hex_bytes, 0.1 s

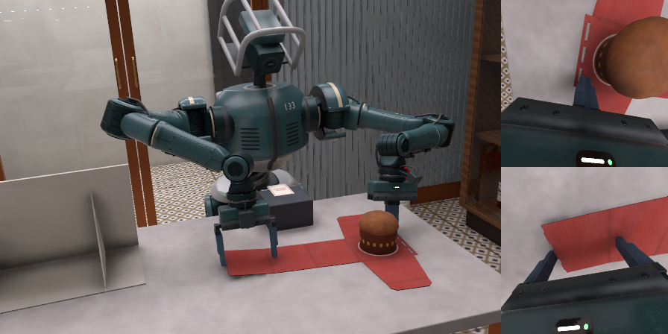R -36 552 1004, 5 98 -17, 98 -2 19, 109. L 318 554 1104, -6 95 -29, -99 -10 -12, 0. Base. Camera 571, -2 32 95, 100 6 0

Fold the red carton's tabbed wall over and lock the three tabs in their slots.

7FB8067F480C7CD822038800800800800800800FFF800800800
